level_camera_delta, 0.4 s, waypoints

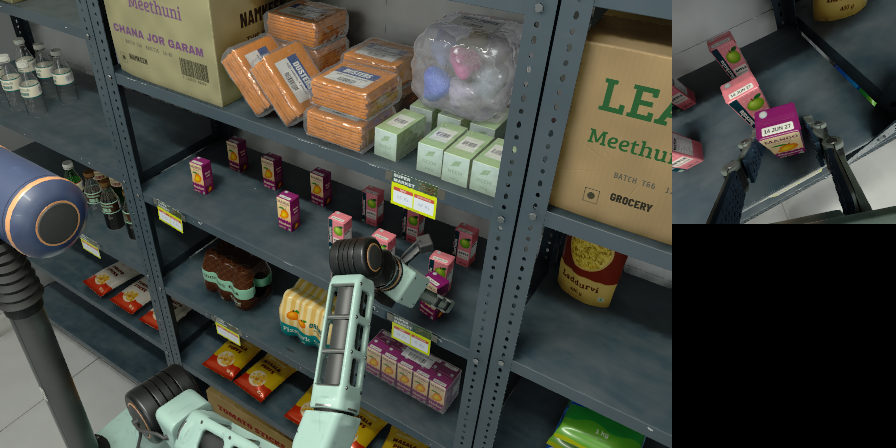R 177 835 896, 54 71 45, 63 1 -77, 54. Base. Camera 2021, -1 59 80, 100 1 0

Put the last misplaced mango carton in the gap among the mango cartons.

R499498500500500500486 B500500500
